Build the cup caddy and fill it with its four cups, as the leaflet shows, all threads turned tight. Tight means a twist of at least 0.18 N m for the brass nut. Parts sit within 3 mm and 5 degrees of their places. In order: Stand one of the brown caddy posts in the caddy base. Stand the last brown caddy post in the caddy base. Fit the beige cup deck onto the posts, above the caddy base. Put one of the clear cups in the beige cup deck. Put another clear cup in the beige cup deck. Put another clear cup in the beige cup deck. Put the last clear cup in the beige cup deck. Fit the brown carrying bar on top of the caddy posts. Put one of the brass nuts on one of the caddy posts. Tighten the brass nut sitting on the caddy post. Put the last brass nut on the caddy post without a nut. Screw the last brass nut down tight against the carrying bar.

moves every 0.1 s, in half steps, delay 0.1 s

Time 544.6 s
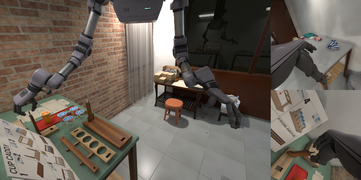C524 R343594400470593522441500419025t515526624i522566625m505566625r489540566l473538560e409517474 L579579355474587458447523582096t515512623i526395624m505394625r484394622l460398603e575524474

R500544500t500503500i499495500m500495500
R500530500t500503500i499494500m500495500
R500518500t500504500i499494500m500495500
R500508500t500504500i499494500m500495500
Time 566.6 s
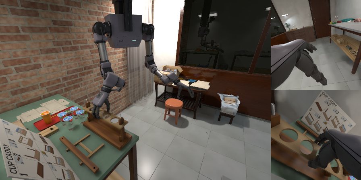C524 R445607411500600501439501420062t515508624i524585625m505585625r488543556l472540551e436568508 L603623492500587451411523540096t515512623i526395624m505394625r484394622l460398603e535568590

R500570500
R499562502
R500542500
R500526500
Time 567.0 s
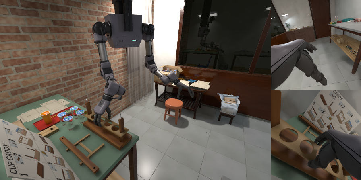C524 R445622411500600501439501420062t515508624i524585625m505585625r488543556l472540551e435569508 L603623492500587451411523540096t515512623i526395624m505394625r484394622l460398603e535568590

R500510500
R500502500
Rt502524497m500489498
hold
Rt502518499i500492500m500492499
Rt501506500i500497500m500497500
R500500500t500499500i500501500m500501500
R500498500
R500494500i500501500m500501500
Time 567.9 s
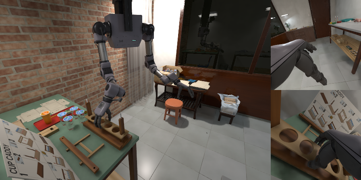C524 R445623411500600501439501420066t515506624i524586625m505586625r488543556l472540551e435569508 L603623492500587451411523540096t515512623i526395624m505394625r484394622l460398603e535568590

R497484501500502500500t500499500i500501500m500501500
R492470505498504499500t500498500i500503500m500503500
R470452516495510497500t500494500i501506500m500506500r500499503l500499502
R450438529490516493500t500493500i501508500m500508500r500497506l500499504
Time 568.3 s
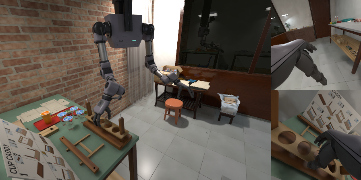C524 R444618411500600500438500422070t515504624i524589625m505589625r488543556l472540551e435569509 L603623492500587451411523540096t515512623i526395624m505394625r484394622l460398603e535568590

R432432539487522491500i500505500m500505500r500497507l501498505
R424430543485524490500r500499506l500499505
R421432544485526490500r500500504l500499504
R421432544484528492500
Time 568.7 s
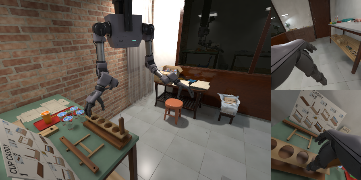C524 R430604419506599489427497432082t514498624i525595625m505595625r489540564l473538557e423570518 L603623492500587451411523540096t515512623i526395624m505394625r484394622l460398603e535568590

R421432544484528492500r500500502
R423432545483526494500
R424434543482526495500t501501500
R421436544482526495500
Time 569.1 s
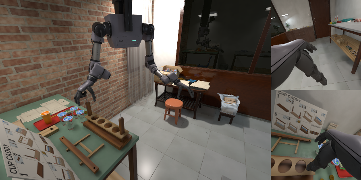C524 R414590428508597476415494448082t515498624i525595625m505595625r489540566l473537559e404567526 L603623492500587451411523540096t515512623i526395624m505394625r484394622l460398603e535568590

R418446545482528495500
R420464546482528498500
R438512536485522497500
R460558524489514498500
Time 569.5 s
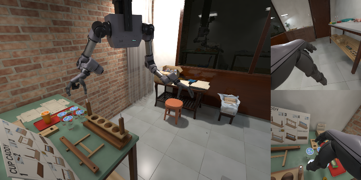C524 R397582438504592461406490468081t515499624i525595625m505595625r489540566l473537559e374551533 L602623492500587451411523540096t515512623i526395624m505394625r484394622l460398603e535568590

R482586512
R497588505499502502500
R500584500
R500578500
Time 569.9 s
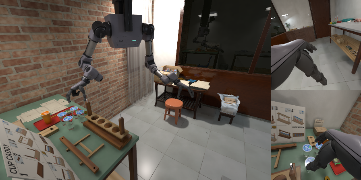C524 R394599439503591459405490471081t515499624i525595625m505595625r489540566l473537559e381555540 L603623492500587451411523540096t515512623i526395624m505394625r484394622l460398603e535568590

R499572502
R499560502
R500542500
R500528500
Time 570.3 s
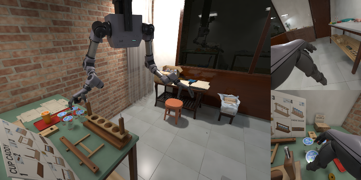C524 R394611440503591459405490471081t515499624i525595625m505595625r489540566l473537559e386557542 L603623492500587451411523540096t515512623i526395624m505394625r484394622l460398603e535568590

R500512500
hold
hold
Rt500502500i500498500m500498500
